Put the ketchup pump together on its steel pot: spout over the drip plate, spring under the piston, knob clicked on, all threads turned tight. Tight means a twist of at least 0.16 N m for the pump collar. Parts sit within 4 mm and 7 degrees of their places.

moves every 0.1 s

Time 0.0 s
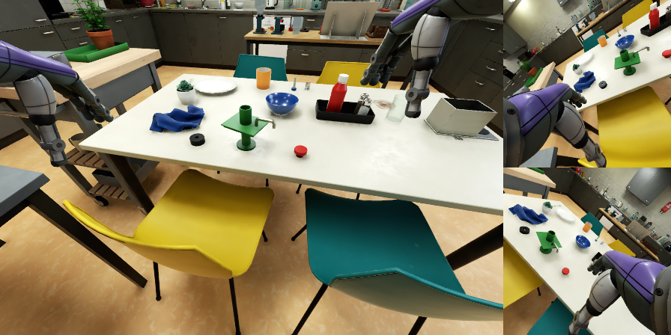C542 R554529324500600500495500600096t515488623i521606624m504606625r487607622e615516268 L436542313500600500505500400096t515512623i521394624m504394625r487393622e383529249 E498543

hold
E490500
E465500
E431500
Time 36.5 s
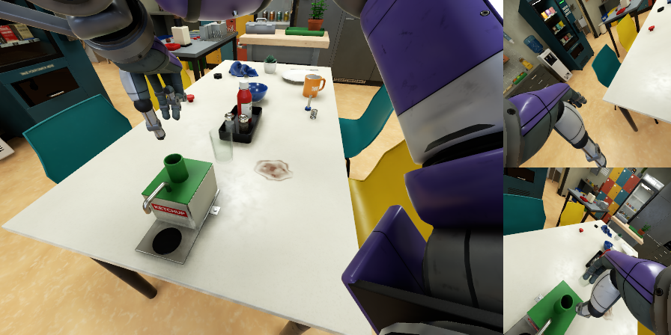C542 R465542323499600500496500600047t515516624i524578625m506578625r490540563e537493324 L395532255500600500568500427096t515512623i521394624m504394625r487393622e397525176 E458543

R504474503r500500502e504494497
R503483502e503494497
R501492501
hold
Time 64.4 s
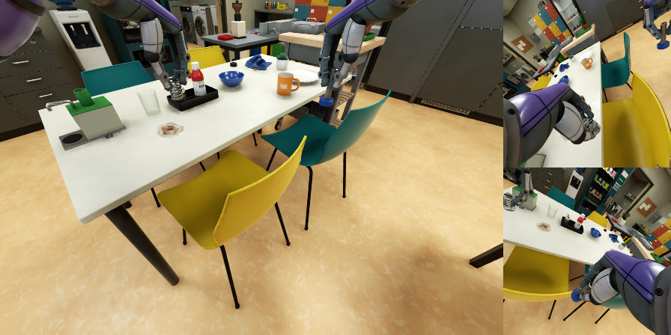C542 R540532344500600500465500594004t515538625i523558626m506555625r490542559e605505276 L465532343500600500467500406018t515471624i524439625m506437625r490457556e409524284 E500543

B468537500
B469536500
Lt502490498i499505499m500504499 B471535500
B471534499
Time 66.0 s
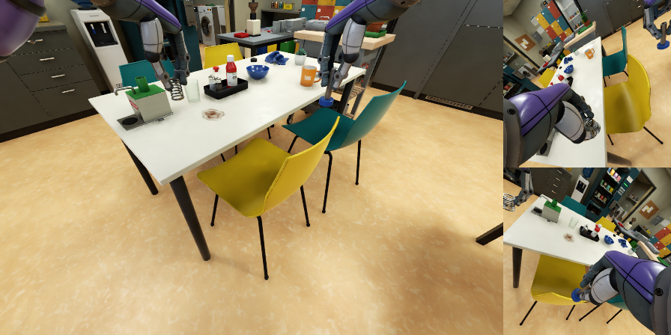C542 R540532344500600500465500594004t515538625i523558626m506555625r490542559e603505274 L465532343500600500467500406018t516471625i524438626m506437625r490457556e407524282 E500543

B505506500
B507509500
B509512500
Lt500491497m500504498 B511514500
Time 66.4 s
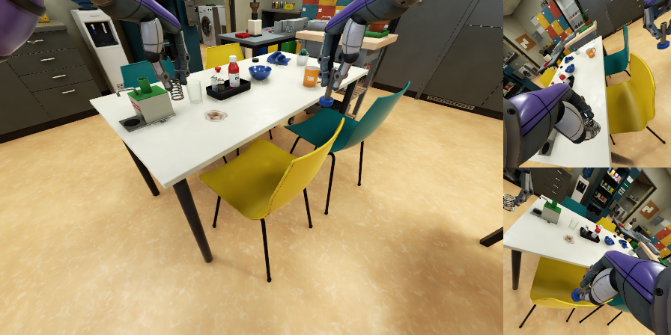C542 R540532344500600500465500594004t515538625i523558626m506555625r490542559e604505274 L465532343500600500467500406018t516471625i524438626m506437625r490457556e408524282 E500543

B513517500
B515520500
B517521500
B519524500
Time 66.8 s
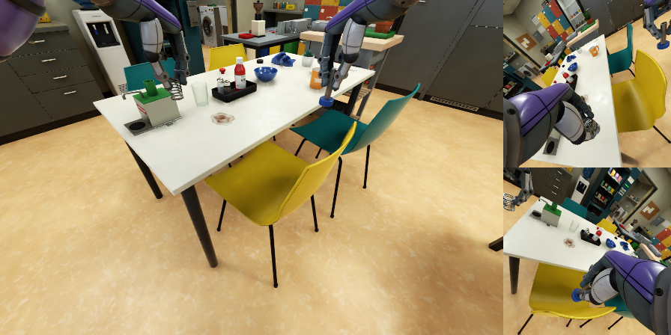C542 R540532344500600500465500594004t515538625i523558626m506555625r490542559e603505274 L465532343500600500467500406018t515471624i524439626m506437625r490457556e407524282 E500543

B520526500
B522528499
B523529499
B524531500
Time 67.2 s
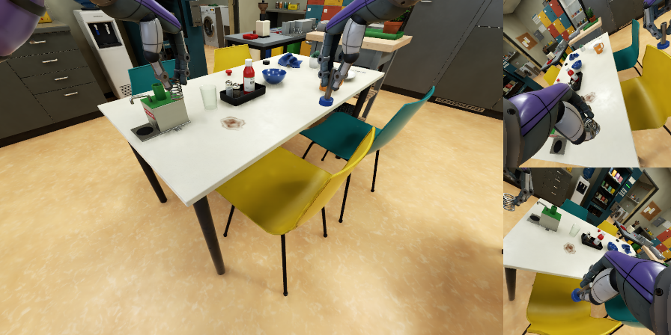C542 R540532344500600500465500594004t515538625i523558626m506555625r490542559e605505273 L465532343500600500467500406018t515471624i524439626m506437625r490457556e409524281 E500543

B526533500
B527534500
Rt502506498m501498500 B528536500
B529538500
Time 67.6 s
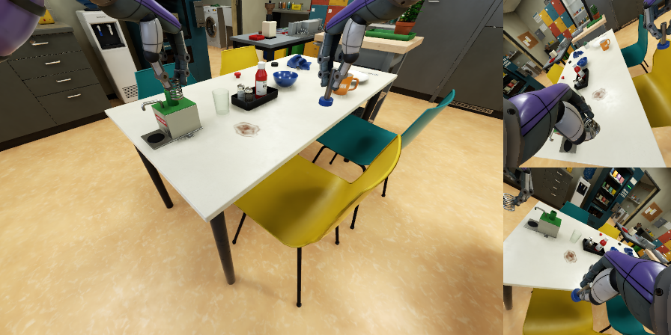C542 R540532344500600500465500594004t516538625i523558626m506555626r490542559e605505273 L465532343500600500467500406018t515471624i524439626m506437625r490457556e409524281 E500543

B530538500
B530538500
B532540500
B532540499
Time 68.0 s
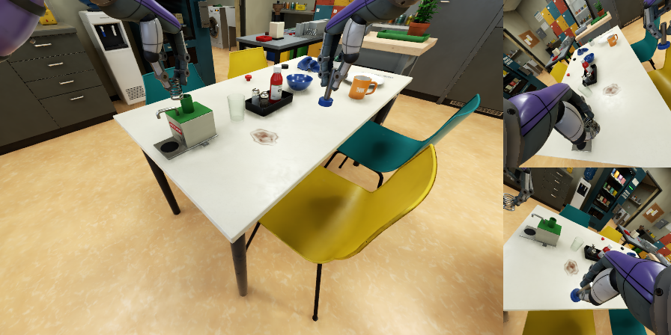C542 R540532344500600500465500594004t516537625i523558626m507555626r490542559e605505273 L465532343500600500467500406018t515471624i524439626m506437625r490457556e409524280 E500543

B531540499
B531540500
B531540500
B531539500
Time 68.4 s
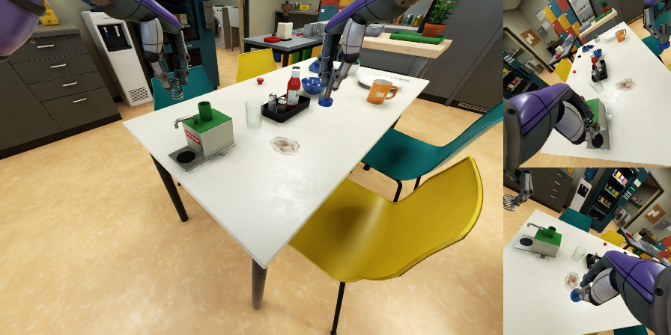C542 R540532344500600500465500594004t516537625i523558626m507555626r490542559e605505273 L465532343500600500467500406018t515471624i524439626m506437625r490457556e409524280 E500543

Lt502491498 B531539500
B530538500
B530538499
Rt500506498 B529536500
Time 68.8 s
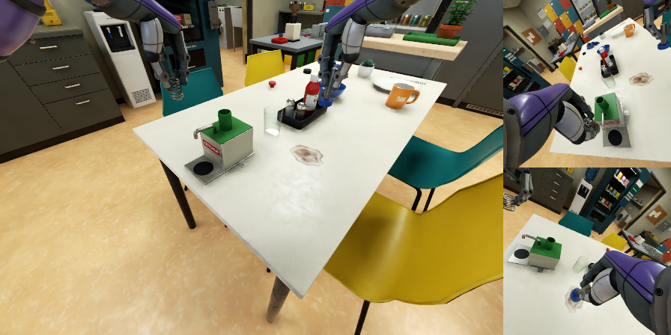C542 R540532344500600500465500594004t516537625i523558626m507555626r490542559e605505273 L465532343500600500467500406018t516471624i524439626m506437625r490457556e409524281 E500543

B528536500
B527534500
B526534499
B524531500
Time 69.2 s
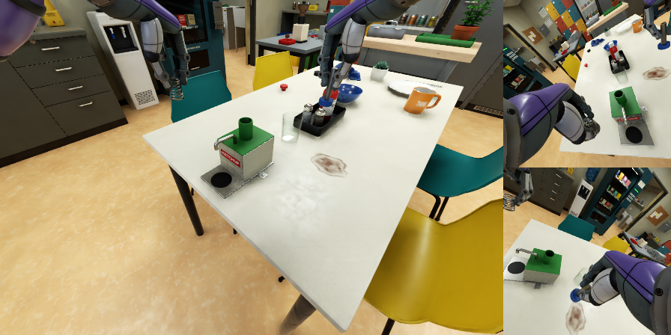C542 R540532344500600500465500594004t516537625i523558626m507555626r490542559e605505273 L465532343500600500467500406018t516471624i524439626m506437625r490457556e409524281 E500543

B523530500
B522527500
B520526500
B518523500
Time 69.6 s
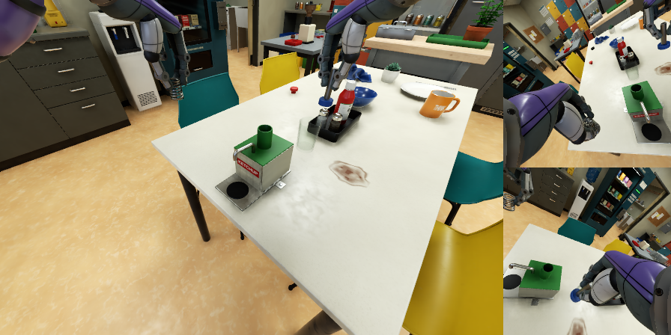C542 R540532344500600500465500594004t516537625i523558626m507555626r490542559e604505273 L465532343500600500467500406018t516471624i524439626m506437625r490457556e408524281 E500543

B517521500
B515519500
B513516500
B510514500
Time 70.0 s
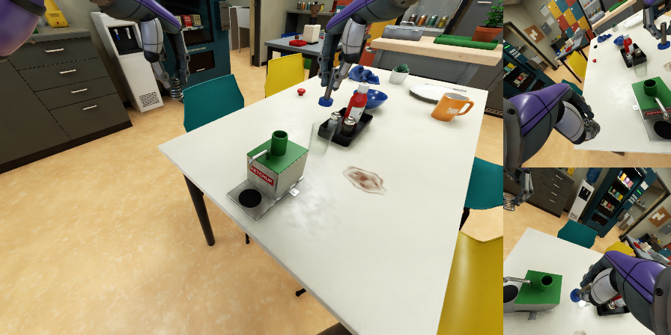C542 R540532344500600500465500594004t516537625i523558626m507555626r490542559e604505274 L465532343500600500467500406018t516471624i524439626m506437625r490457556e408524281 E500543

B508511500
B507509499
B505505500
B502503500
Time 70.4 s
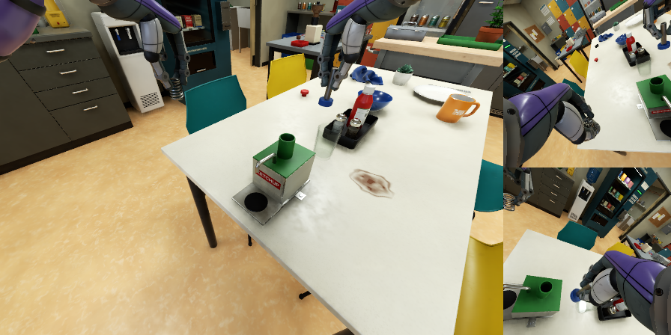C542 R540532344500600500465500594004t516537625i523558626m507555626r490542559e603505274 L465532343500600500467500406018t516471624i524439626m506437625r490457556e407524282 E500543

hold
hold
hold
hold
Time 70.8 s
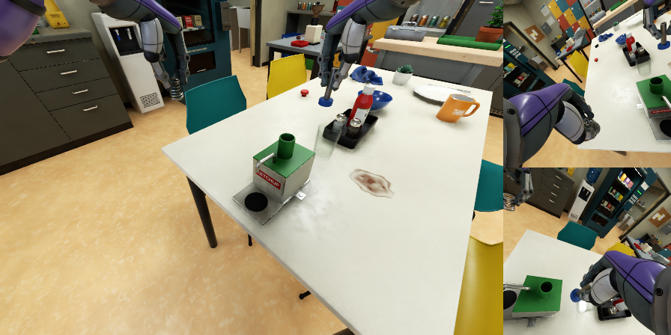C542 R540532344500600500465500594004t516537625i523558626m507555626r490542559e603505274 L465532343500600500467500406018t516471624i524439626m506437625r490457556e407524282 E500543

hold
hold
R500493500 L501492500
R503488499e499500501 L504487500
R513493497t499506498i500497499m499498498e507509497 L517491499
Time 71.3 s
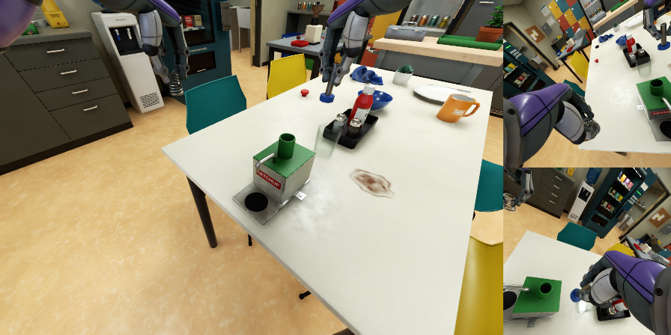C542 R540529344500600500465500594004t516537625i523558626m507555626r490542559e603505274 L466529343500600500467500406018t516471624i524439626m506437625r490457556e408523283 E500543

R525505494 L532500498
R535515493 L543508498
R538521491 L546514498t500491498i498506498
R539525491 L548517498
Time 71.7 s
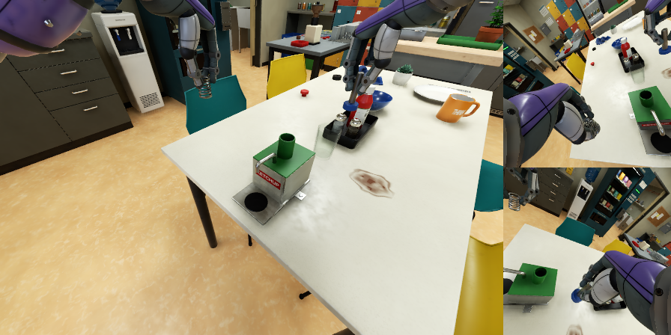C542 R554534341500600500465500594004t515538624i524558626m506556625r490542559e611512268 L482532343500600500467500406018t516471624i524439626m506437625r490457556e418523289 E500543

R538525491 L548517497
R535523492 L548517497e529502512
R529519493 L547517498e531501511
R522514495i499496498 L548517498e533503510
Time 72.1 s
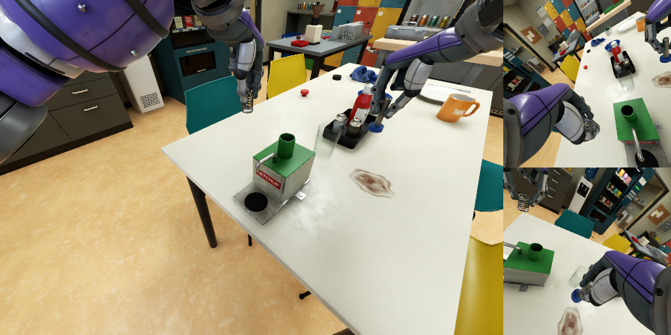C542 R568544338500600500465500594004t515538624i524558626m506556625r490542559e620519258 L502539342500600500467500406018t515471624i523439626m506437625r490457556e431523295 E500543

R514509496t501506498 L548518498e536503509
R506504498i499496499 L541519498
Rr500500499 L532520498
R500500500 L519519499
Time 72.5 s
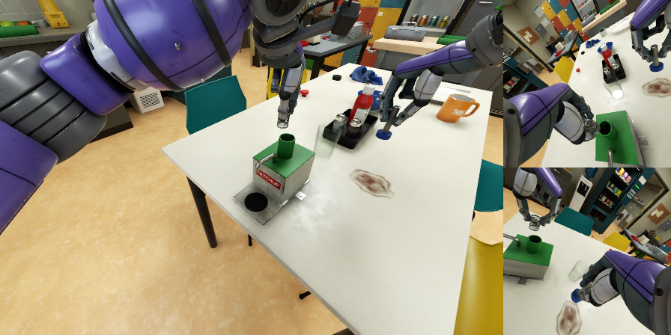C542 R572547337500600500465500594004t515538624i524558625m506556625r490542559e621520255 L519546342500600500467499406018t515471624i523439626m506437625r490457556e445526298 E500543

L507516499
L501509500
L500503500
L500500500
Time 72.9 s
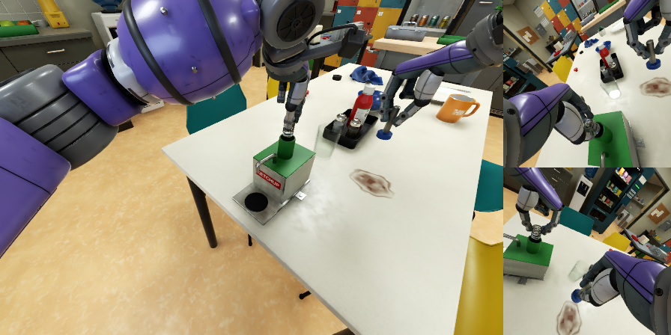C542 R572547337500600500465500594004t515538624i524558626m506556625r490542559e621520255 L522552341500600500467500406018t515471624i523439626m506437625r490457556e446528298 E500543

hold
hold
L500502500
L500504500
L500506500
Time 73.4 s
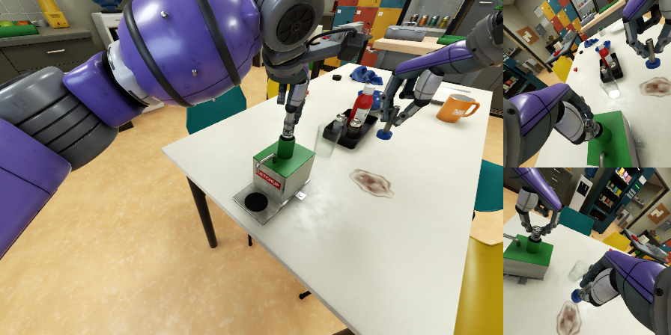C542 R572547337500600500465500594004t515538624i524558626m506556625r490542559e621520255 L522552341500600500467500406018t515471624i523439626m506437625r490457556e445529298 E500543

L500506500
L500505500
L500505500
L500505500
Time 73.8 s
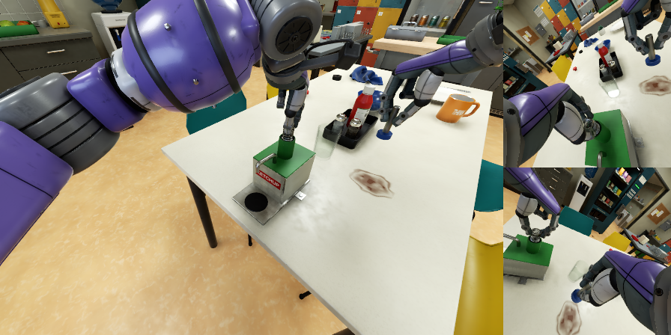C542 R572547337500600500465500594004t515538624i524558626m506556625r490542559e621520255 L522555341500600500467500406018t515471624i523439626m506437625r490457556e445530298 E500543

L500505500
L499505500
L499506500
Rt502505499m500498500r500499501 L500506500
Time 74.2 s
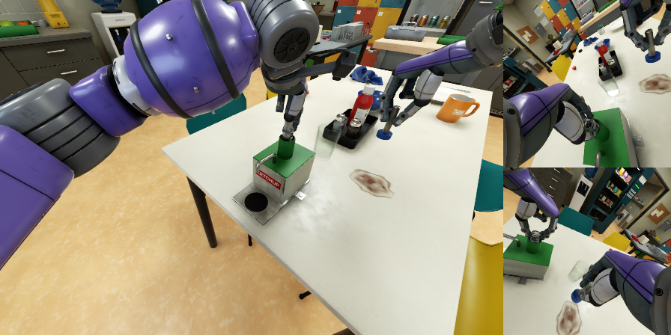C542 R572547337500600500465500594004t515538624i524558626m506556625r490542559e621520255 L522557341500600500467500406018t515471624i523439626m506437625r490457556e445532298 E500543

L500505500
L500503500
hold
hold
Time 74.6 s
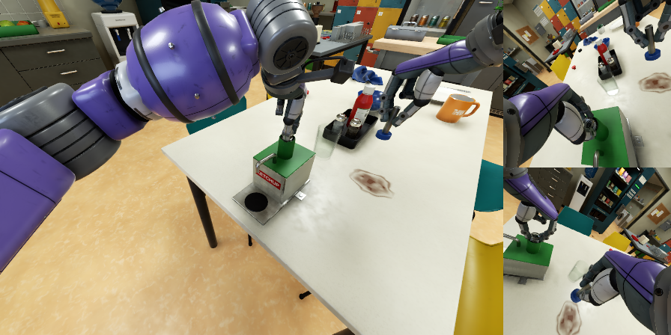C542 R572547337500600500465500594004t516537625i524558626m506555626r490541559e621520255 L522559341500600500467500406018t515471624i523439626m506437625r490457556e445533298 E500543

hold
Rt501508498i499495498m500497499r500501499 Lt501495499i500503499m500502500
R500499500t501509497i499494498r500501498 Lt499500500i500501500m500501500
R500493500 L500500500500499500500t500501500i500499500m500499500
R496486501t501509497m500497498r500501498 L500499500t500501500i500498500m500498500
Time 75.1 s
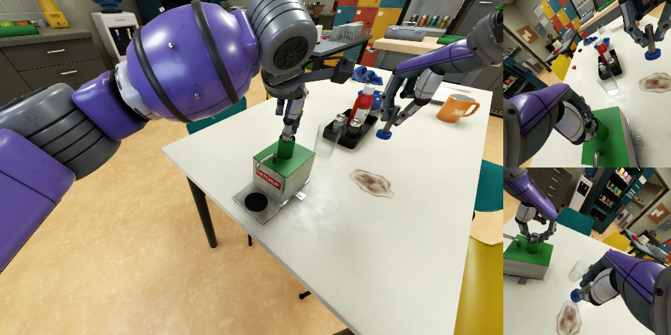C542 R572546337500600500465500594003t516538624i524557626m506555626r490542558e621520255 L522559341500600500467500406020t514473625i523438626m506436625r490457556e445533298 E500543

R482485502 L499493500t500502500i500497500m500497500
R468490503e489487516 L495487500500501500500t500503500i500497500m500497500
R457495505e486489521 L483485498t501505500i500492500m500495500r500501504
R450499505e482491526 L470487497t501503500r500501505
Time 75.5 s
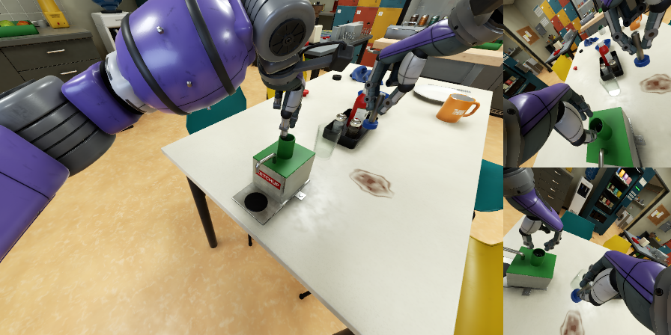C542 R560541338500600500465500594003t516538624i524557626m506555625r490543557e616516262 L519554341500600500467500406028t514476625i523434626m506432625r490457557e442531298 E500543

R448502505e479490527 L460490496m500497500r500501505
R448502505 L454493496i500499500r500501505e459499489
R450502505 L453494496r500501504e460499487
R451503505 L453493496r500501504e459500484
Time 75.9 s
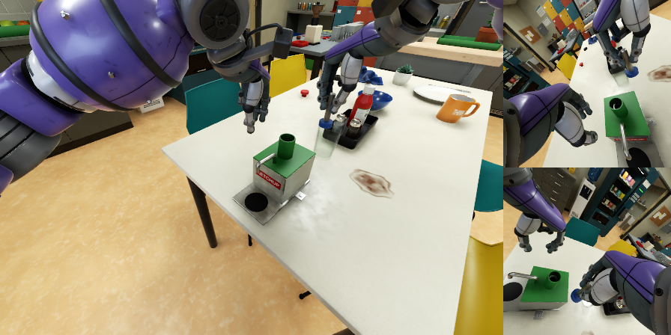C542 R538542340501600500465500594003t516538624i524557626m506555625r490543557e606511274 L501551339500600500467500406033t515477624i523429626m506429625r490459564e426530293 E500543

R454507504 L452494495
R463509503 L454494496
R478512502i498493497m500497499r500500499 L458494496
R492514501 L463495496
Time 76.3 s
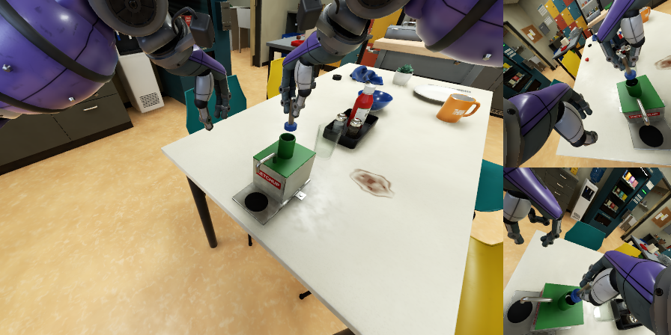C542 R522545341501600500466500594003t516538624i524557625m506555625r490543556e596510282 L481548337500600500467500406033t515478624i523429626m506429625r490459566e411531285 E500543

R499510500500499501500 L473496497
L483497499
L492499499
L497500500
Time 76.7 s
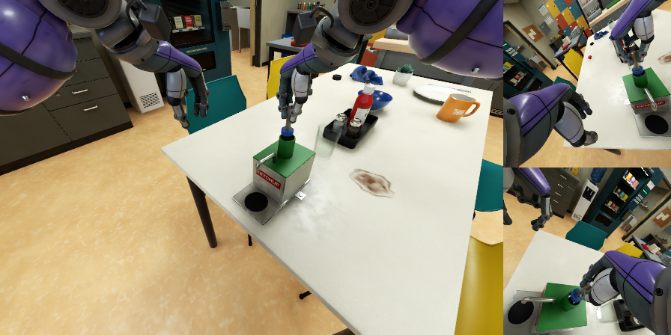C542 R522548341500600500465500594003t516538624i524557625m506555626r490543556e597511282 L472546336500600500467500406033t515478624i523429626m506429625r490459566e405531281 E500543

hold
hold
R500500500
R500502499502500499500
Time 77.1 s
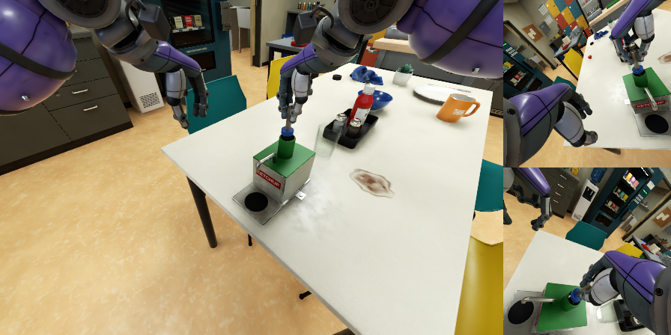C542 R522548341500600500465500594003t516538624i524557625m506555626r490543556e597511282 L472546336500600500467500406033t515478624i523429626m506429625r490459566e405531281 E500543

R500503498504500499500
R501504498503500499500
R501505498502500499500
R501505500
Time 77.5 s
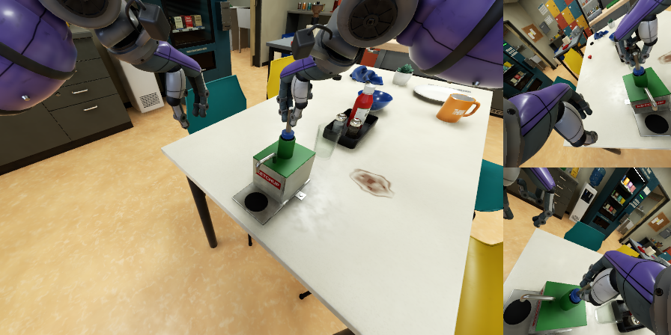C542 R522549341501600504465496593003t516538624i524557625m506555626r490543556e598512282 L472546336500600500467500406033t515478624i523429626m506429625r490459566e405531281 E500543

R500506500
R500506500
R500505500
R500506500
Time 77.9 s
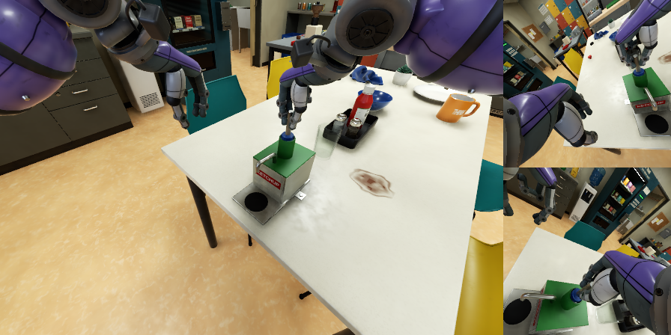C542 R522552341501600505465496593003t515538624i524557625m506555626r490543556e598513282 L472546336500600500467500406033t515478624i523429626m506429625r490459566e405531281 E500543

R500507500t501510497i498493498m500497499
R500508500t501512496i498492497m500496498
R500508500
R500508500t502512496
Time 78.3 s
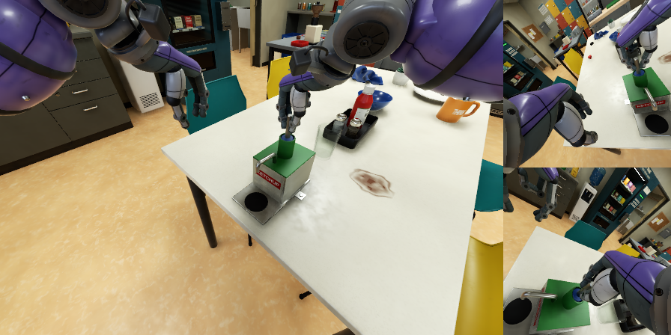C542 R522554341501600505465496593002t515538624i523557625m506554625r490543556e598514282 L472546336500600500467500406033t515478624i523429626m506429625r490459566e405531281 E500543

R500508500
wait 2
R500500501500500500500
hold
R500501500
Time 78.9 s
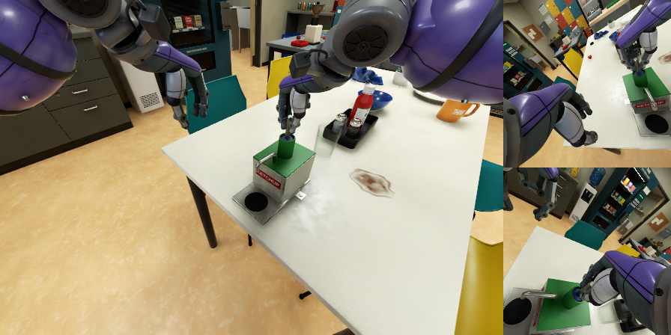C542 R522554341501600505465496593002t515538624i523557625m506554625r490543556e598514282 L472546336500600500467500406033t515478624i523429626m506429625r490459566e405531281 E500543

hold
hold
R500500500
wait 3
R500503499t501509497i499494498m500497499 L497493500
R500505499t500503499i500498499m500499499 L493484500
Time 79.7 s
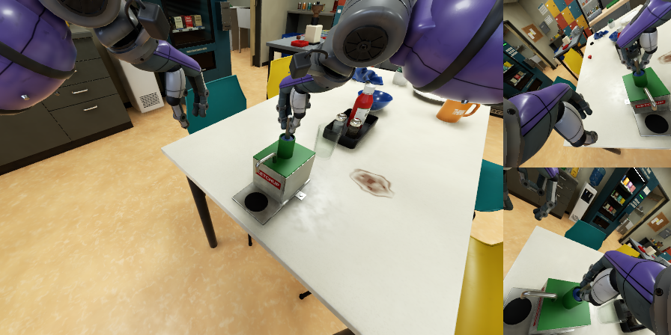C542 R522554341501600505465495593002t515538624i524557625m506554625r490543556e598515282 L472545336500600500467500406033t515478624i523429626m506429625r490459566e405531280 E500543

R500505499499499499500t500499500i500501500m500501500 L488474500
R500503499t500498500i500501500m500501500 L486469500
R500496499499500500500t500498500i499502500m500502500 L487473500
R500487500499501501500t500498500i499502500m500503500 L491482500
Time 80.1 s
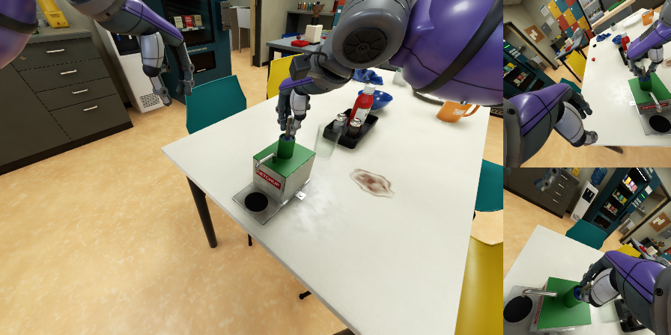C542 R522555340502600504464497593007t515536624i524560625m506556625r490543556e598514282 L467534336500600500467500406033t515478624i523429626m506429625r490459566e404526280 E500543

R502474501498501501500t500494500i500505500m500508500r500499502 L495490500
R507466501497500501500t500491500i500509500m500510500r500499505
R518463500497500501500i500507500m500507500r500499505
R527466500t500496500i500502500r500499506
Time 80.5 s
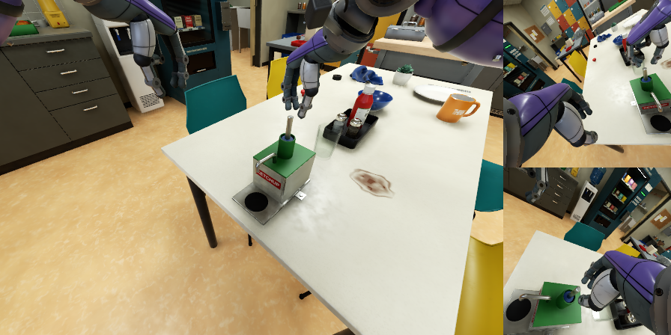C542 R525544341500600501465499594021t515530624i524567625m506565625r490542559e599510280 L465531336500600500467500406033t515478624i523429626m506429625r490459566e404525280 E500543

R532472500i500498500r500499505
R531481500r500499504
R524487500i500499500
R515493500r500500501
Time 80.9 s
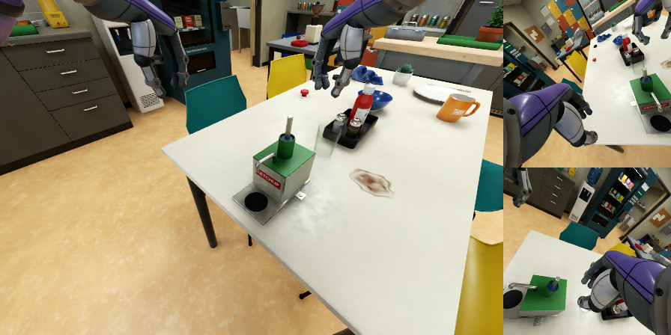C542 R538532341500600500465500594024t515527624i523566625m506566625r490540565e604509275 L465531336500600500467500406033t515478624i523429626m506429625r490459566e404525280 E500543

R508496500r500500501
hold
hold
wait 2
B502502500
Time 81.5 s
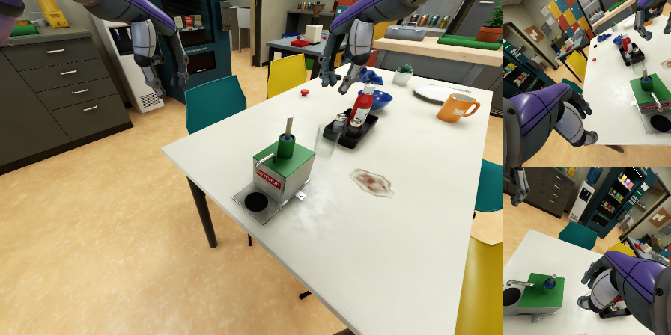C542 R540531341500600500465500594024t515527624i524566625m506566625r490540566e605509274 L465531336500600500467500406033t515478624i523429626m506429625r490459566e404525280 E500543

B504504500
B506507500
B507509500
B509511500
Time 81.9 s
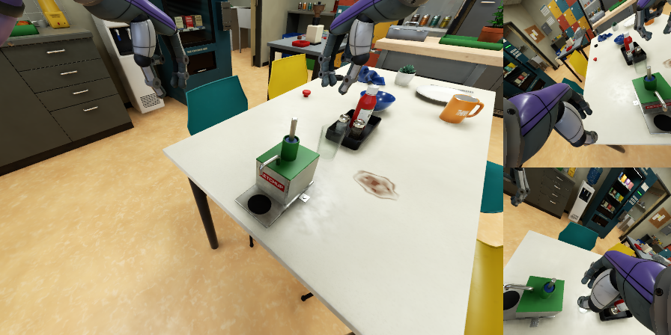C542 R540531341500600500465500594024t515527624i524566625m506566625r490540566e604509275 L465531336500600500467500406033t515478624i523429626m506429625r490459566e404525280 E500543

B512513500
B514515500
B515517499
B516519499
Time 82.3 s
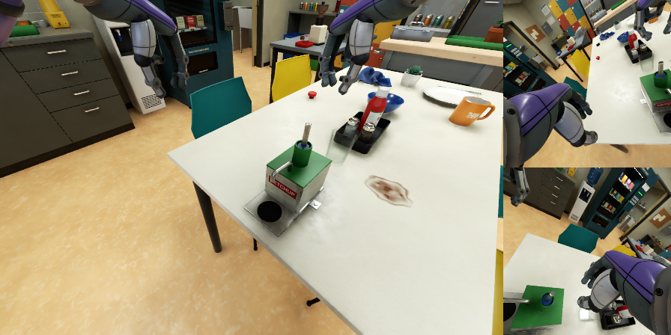C542 R540532341500600500465500594024t515527624i524566625m506566625r490540566e605509274 L465531336500600500467500406033t515478624i523429626m506429625r490459566e404525280 E500543

B518521500
B520523500
B522525500
B523526499
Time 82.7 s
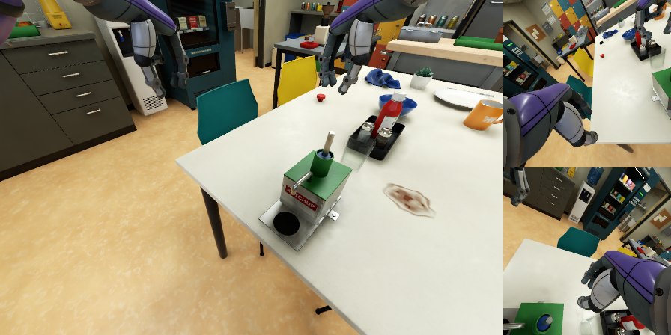C542 R540531341500600500465500594024t515527624i524566625m506566625r490540566e603509275 L465531336500600500467500406033t515478624i523429626m506429625r490459566e403525281 E500543

B524528499
B526529499
B527531500
B529533500
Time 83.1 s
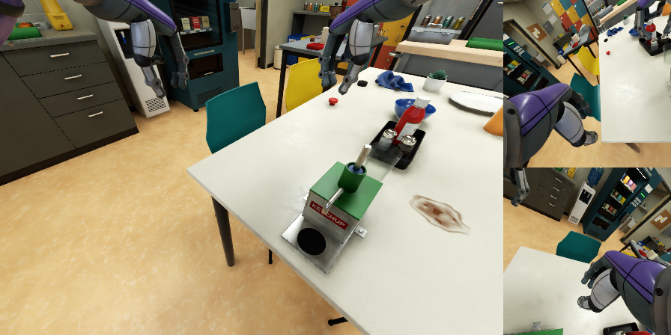C542 R540531341500600500465500594024t515527624i524566625m506566625r490540566e605509274 L465531336500600500467500406033t515478624i523429626m506429625r490459566e404525280 E500543

B529534499
B531535499
B532536499
B533537500
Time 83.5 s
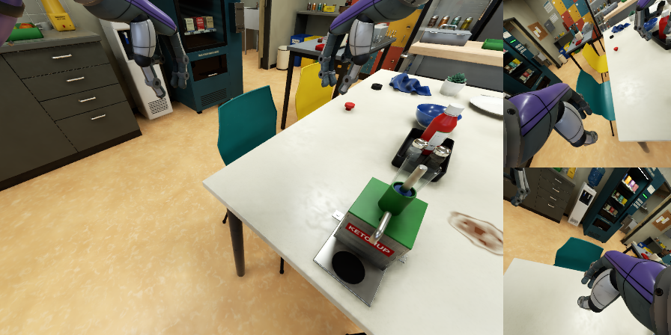C542 R540531341500600500465500594024t515527624i524566625m506566625r490540566e605509274 L465531336500600500467500406033t515478624i523429626m506429625r490459566e404525280 E500543

B533538500
B534539499
B534539499
B534539499
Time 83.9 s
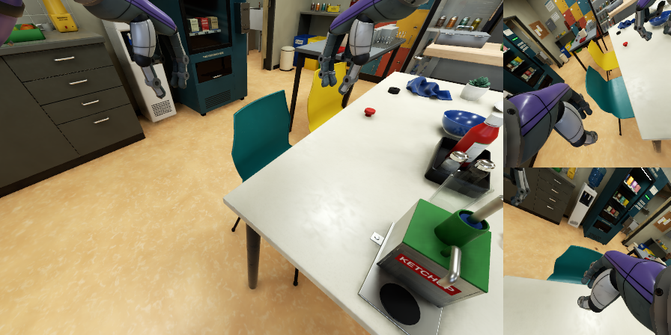C542 R540531341500600500465500594024t515527624i524566625m506566625r490540566e605509274 L465531336500600500467500406033t515478624i523429626m506429625r490459566e404525280 E500543

B535540500
B536541499
B536542499
B536541499
